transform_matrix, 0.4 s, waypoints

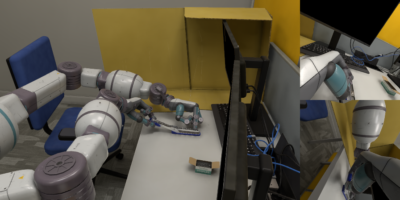R 661 556 54, 77 12 -63, -6 99 11, 11, tips 22 36 153, 23 80 155, 9 55 83. L 846 579 30, 39 -77 -51, -92 -34 -18, 0, tips 30 -54 100, 26 -59 153, 8 -54 93. Camera 866 -420 671, -19 87 -46, 98 22 1
right matrix: -0.634 -0.059 0.771 0.661 0.051 0.992 0.119 0.556 -0.771 0.115 -0.626 0.054; gripper: 0.011; thumb: 0.022 0.036 0.153; index: 0.023 0.080 0.155; middle: 0.009 0.055 0.083
left matrix: 0.040 -0.922 0.385 0.846 -0.536 -0.345 -0.771 0.579 0.843 -0.176 -0.508 0.030; gripper: 0.000; thumb: 0.030 -0.054 0.100; index: 0.026 -0.059 0.153; middle: 0.008 -0.054 0.093

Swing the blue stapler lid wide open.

right matrix: -0.633 -0.059 0.772 0.659 0.054 0.991 0.120 0.555 -0.773 0.118 -0.624 0.038; gripper: 0.000; thumb: 0.022 0.042 0.152; index: 0.024 0.074 0.154; middle: 0.009 0.055 0.082
left matrix: 0.031 -0.926 0.377 0.846 -0.539 -0.333 -0.774 0.579 0.842 -0.179 -0.509 0.029; thumb: 0.030 -0.055 0.100; index: 0.025 -0.060 0.153; middle: 0.009 -0.054 0.093
